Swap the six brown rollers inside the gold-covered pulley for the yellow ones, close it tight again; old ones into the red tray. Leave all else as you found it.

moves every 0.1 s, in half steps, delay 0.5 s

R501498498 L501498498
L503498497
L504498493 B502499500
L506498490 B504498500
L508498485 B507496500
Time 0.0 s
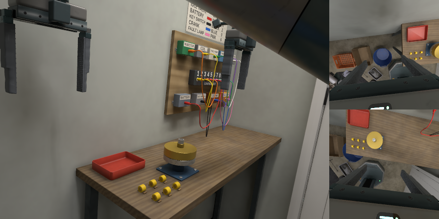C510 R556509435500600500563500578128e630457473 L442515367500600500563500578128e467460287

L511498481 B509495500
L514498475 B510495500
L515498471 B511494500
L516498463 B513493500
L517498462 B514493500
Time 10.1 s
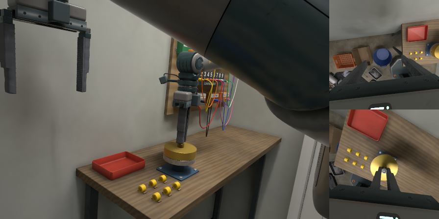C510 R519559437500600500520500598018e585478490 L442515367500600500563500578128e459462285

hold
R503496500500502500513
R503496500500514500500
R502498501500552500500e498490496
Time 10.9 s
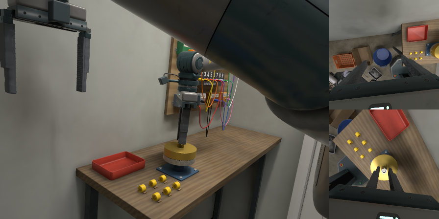C510 R519558437500600500494500600031e585479491 L442515367500600500563500578128e459462285

R503498500500658500500e498472490
R503498500500662500500
R503498500502662501500
R503498500500662500500e498474490
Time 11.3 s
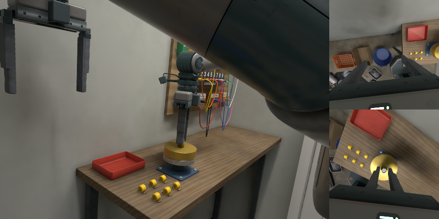C510 R519558438500600500550500587031e585477490 L442515367500600500563500578128e459462285

R503500500500662500500
R503500500499664502500e498470487
R503500500500664503500
R503498500500664503500e499462483
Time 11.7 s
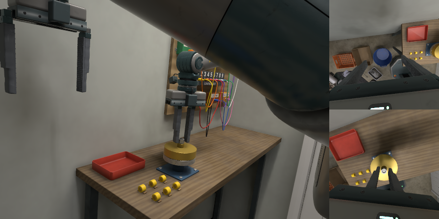C510 R519559437500600500598500519031e585472489 L442515367500600500563500578128e459462285

R503498500500662500500
R503498500500662500500
R500498500500662500500e495466482
R503498500500662500500
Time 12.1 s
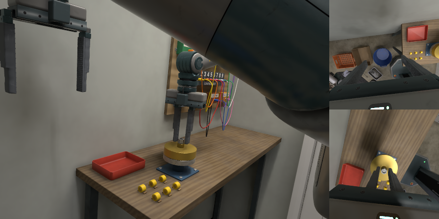C510 R519559438500600500578500437031e585467487 L442515367500600500563500578128e459462285

R502498501500662500500e494460476
R503498500499664502500
R503498500502664501500
R503498500500662500500e491456468
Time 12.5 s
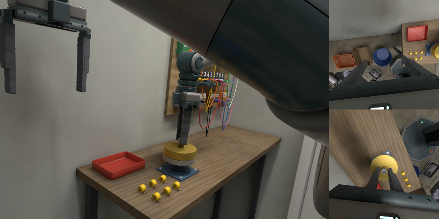C510 R519559437500600500502500400031e584462484 L442515367500600500563500578128e459462285

R503498500500662500500
R502498501500662500500
R503498500500660500500
R503498500500624500500
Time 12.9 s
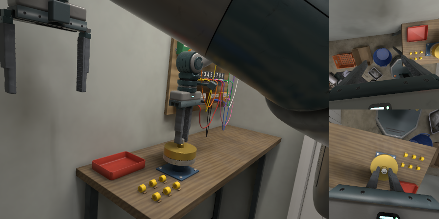C510 R519559438500600500432500427031e584457481 L442515367500600500563500578128e459462285

R503498500502576501469
R503498500500530500500
R502498501500502500500
R503498500500458500500
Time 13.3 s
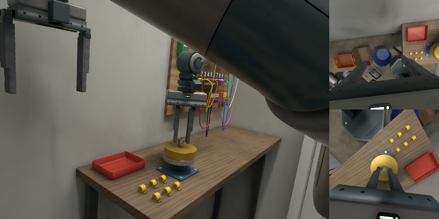C510 R519559437500600500401500516031e582448475 L442515367500600500563500578128e459462285

R503498500500412500500
R503498500500374500500e505542534
R503498500500356500500
R503498500500348500500
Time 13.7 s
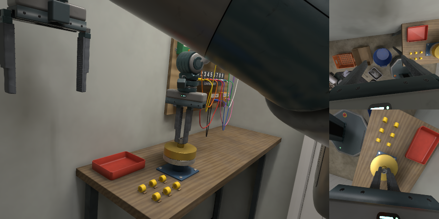C510 R519559437500600500411500546018e582445472 L442515367500600500563500578128e459462285

R503498500500346500500
R503498500500346500500e503548530
R503498500500346500500
R503498500500346500500
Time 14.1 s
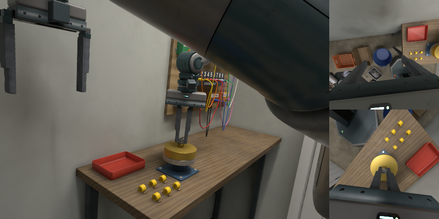C510 R519559437500600500400500493018e583450476 L442515367500600500563500578128e459462285

R503498500500346500500e502542523
R503498500500344500500
R503498500500344500500
R503498500500344500500e501534517
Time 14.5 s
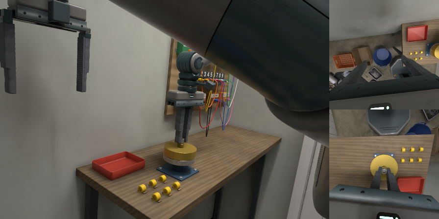C510 R519559437500600500437500422018e584457481 L442515367500600500563500578128e459462285

R503496500500346500500
R503496500500346500500
R503496500500346500500
R503496500500346500500e499534513
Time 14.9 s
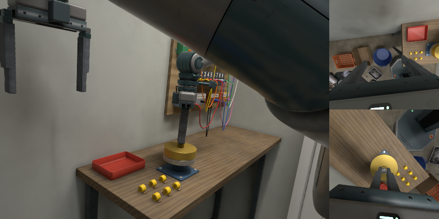C510 R519559437500600500516500401018e584463485 L442515367500600500563500578128e459462285

R503496500500344500500
R503496500502344501500e498528509
R503496500500344500500
R503496500500346500500e498528509
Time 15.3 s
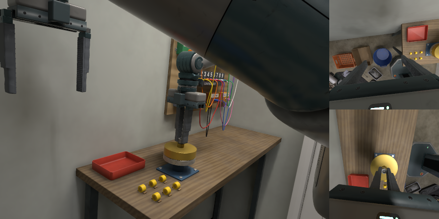C510 R519559437500600500583500445018e585469487 L442515367500600500563500578128e459462285

R503496500500346500500
R503496500500346500500e499524507
R503496500500344500500
R503496500500344500500e500520506
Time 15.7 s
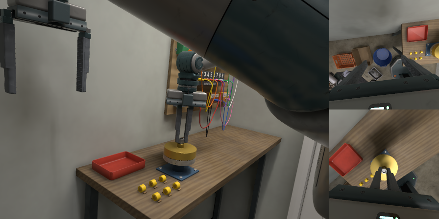C510 R519558437500600500597500525018e585473489 L442515367500600500563500578128e459462285

R503496500500348500500
R503496500500382500500
R503496500500428500500
hold
